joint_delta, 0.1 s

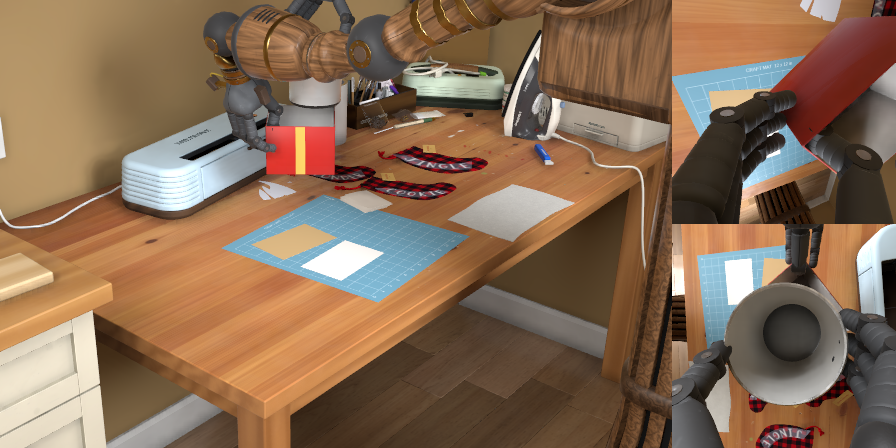R joints 62 -12 43 19 -108 12, 701 -13 347, -12 39 -91, 99 10 -9, 98, tips 0 -58 145, 23 54 147, 0 58 146, -23 54 147. L joints 52 -2 37 21 -90 88, 710 125 184, -2 -38 -93, -6 -92 38, 5, tips 0 18 144, 23 1 145, 0 -5 147, -23 -5 145. Torso joints 867. Camera -469 1354 780, 58 -71 -41, -77 -64 2

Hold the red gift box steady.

R499500504500498501485t500536497i500479500m500478501r500480500 L509473483484510504495t500495498i500499500m500507497r500499500
